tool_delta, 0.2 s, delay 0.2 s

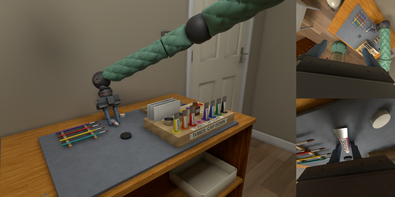R -174 375 822, 28 87 -40, 81 0 58, 31. L -305 -221 534, 0 100 0, 45 0 89, 110. Camera 403, -1 31 95, 100 3 0

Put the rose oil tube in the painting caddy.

R501500500500500500497 L500500500
